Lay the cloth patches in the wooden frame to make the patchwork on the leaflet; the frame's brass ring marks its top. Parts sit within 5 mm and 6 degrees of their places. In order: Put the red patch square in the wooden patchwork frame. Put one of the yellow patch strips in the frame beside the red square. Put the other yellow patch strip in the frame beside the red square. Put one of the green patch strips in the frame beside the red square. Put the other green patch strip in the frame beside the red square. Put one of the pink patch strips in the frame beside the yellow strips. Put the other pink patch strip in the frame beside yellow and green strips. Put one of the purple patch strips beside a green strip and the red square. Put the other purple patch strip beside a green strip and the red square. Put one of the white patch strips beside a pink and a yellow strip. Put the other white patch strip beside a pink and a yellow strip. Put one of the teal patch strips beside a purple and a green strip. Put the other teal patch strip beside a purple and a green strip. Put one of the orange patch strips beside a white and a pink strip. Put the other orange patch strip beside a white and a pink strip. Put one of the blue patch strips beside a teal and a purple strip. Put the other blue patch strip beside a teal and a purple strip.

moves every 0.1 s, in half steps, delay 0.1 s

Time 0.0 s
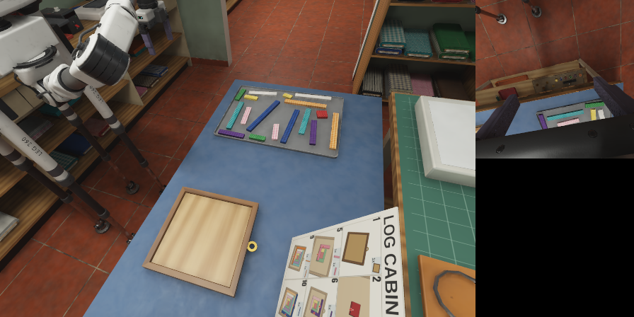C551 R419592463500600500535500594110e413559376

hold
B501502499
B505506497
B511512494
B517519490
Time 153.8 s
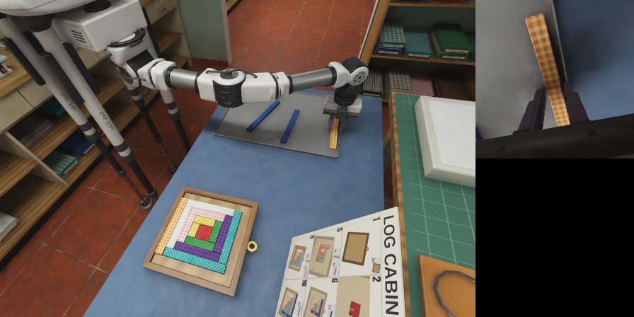C551 R573655404500600499595500469021e483594391

hold
hold
R500494500
R498478499
R486454492500506500500
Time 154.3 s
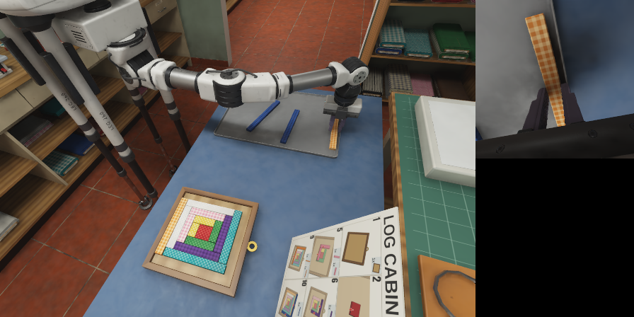C551 R573654404500600499595500469020e483593391

R468432478500518500500
R444430462500530500500
R423446449499536502500
R409468441501538503500
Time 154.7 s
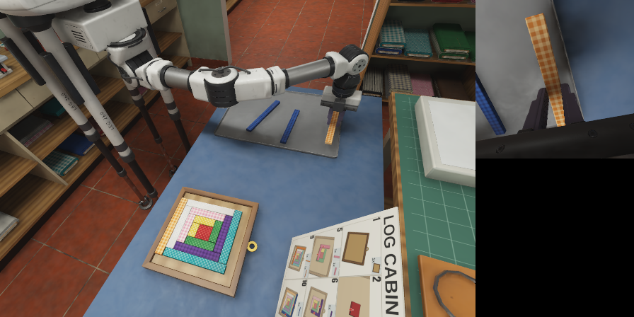C551 R565642398501600498589499455020e474586377

R404482439501538503500
R402492438501538503500e412502419
R402498438500540500500
R403500437500540500500
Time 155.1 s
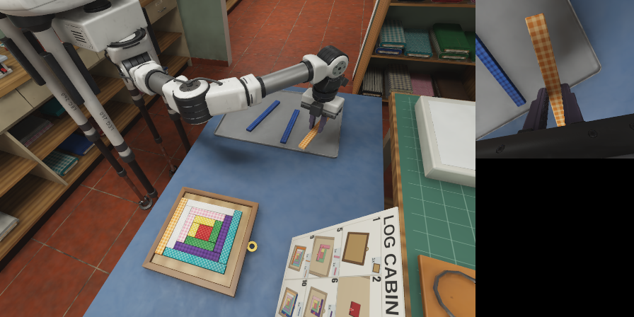C551 R542639384500600499571499429020e455585359

R401500436501540503500
R401500436501538503500
R403502437499538502500
R403502437500540500500
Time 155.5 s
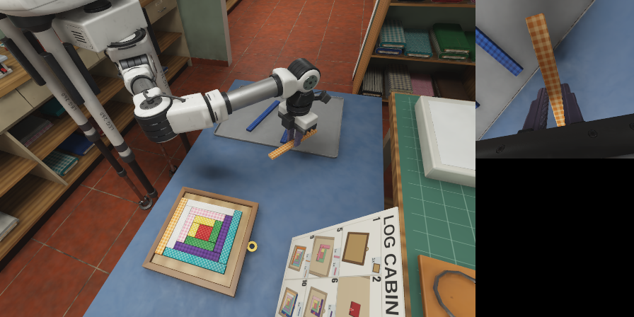C551 R522639371500600499548499413020e434584348

R402500438502540501500
R402500438502538501500
R405500437499538502500
R405500437499540502500
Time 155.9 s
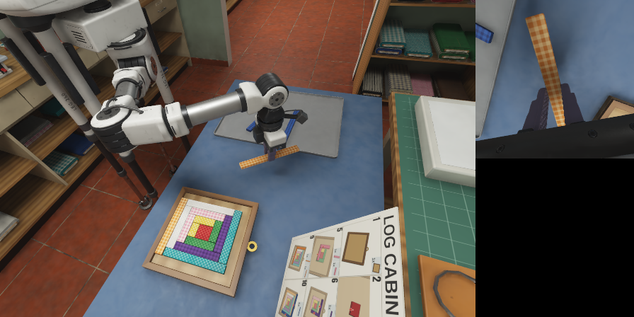C551 R502639358500600499522499402020e412584343

R404500439500538500500
R402500438500538500500
R403502437502538501500
R406504440502538501500e410508513
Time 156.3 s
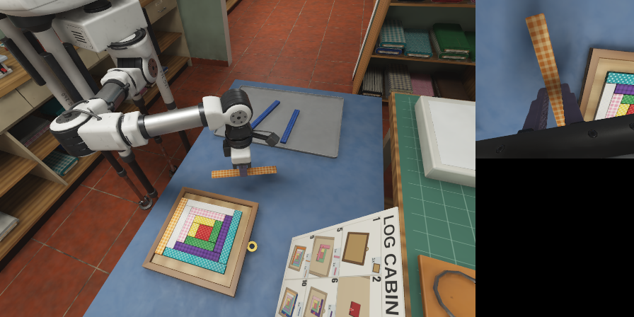C551 R481639344500600500494500400020e390583344

R411506442500536500500e418510516
R426510453499528502500
R448514468499518502500
R471514482500508500500
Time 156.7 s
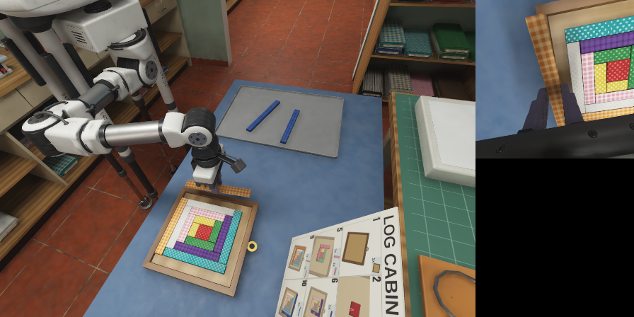C551 R466641334500600500473500404020e376585347

hold
hold
hold
R502510501
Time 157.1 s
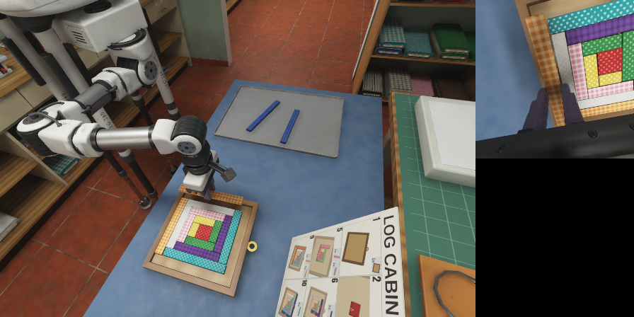C551 R464642333500600500472500404020e374586347

R501522503
R501534503499502502500
R501538503
R502530501
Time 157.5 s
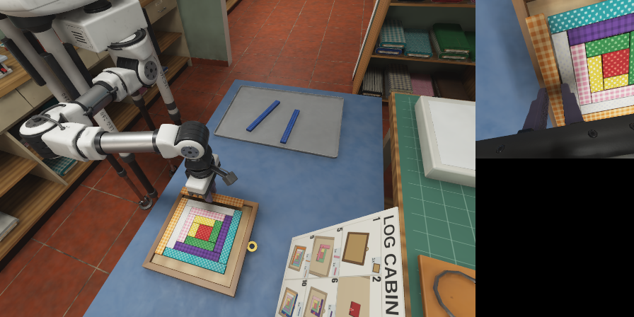C551 R465648334499600499471499404020e375588347

R500520500
R498514499
R499512497
R499508497
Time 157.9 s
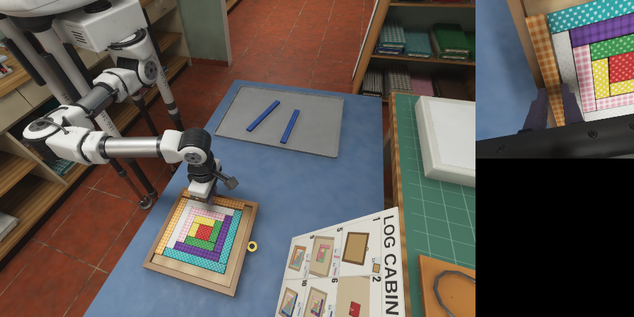C551 R465651334499600499471499404020e375590347

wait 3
R500500500500500500510
R500500500500500500504
hold
hold
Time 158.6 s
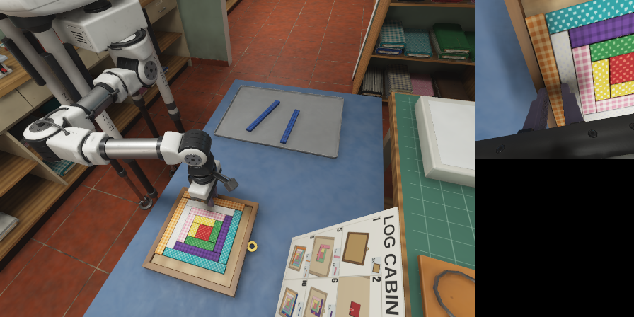C551 R464652334499600499471499404029e375590347

hold
hold
hold
hold
R502482501500500500508
